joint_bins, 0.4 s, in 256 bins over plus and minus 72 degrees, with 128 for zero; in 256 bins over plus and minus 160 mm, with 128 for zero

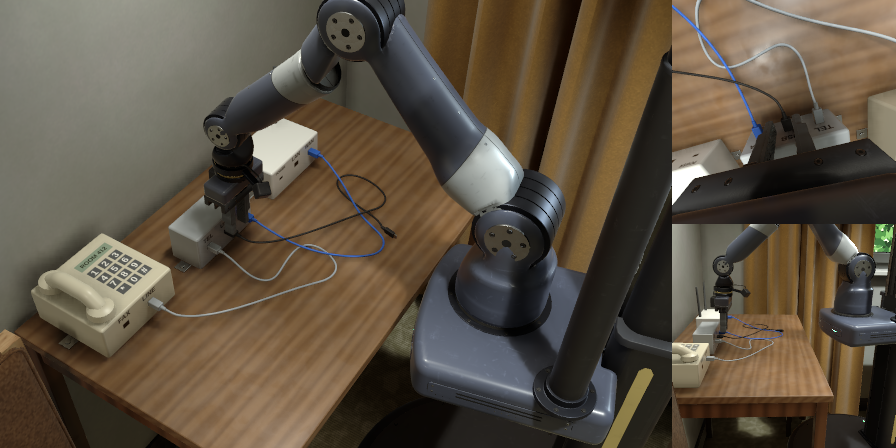R joints 7 51 83 0 45 7, 551 -64 856, 3 -1 -100, 24 97 0, 26. Torso joints 523. Camera 64 867 1842, 22 -69 -69, -95 -32 2

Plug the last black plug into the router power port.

129 116 139 128 129 127 60 128
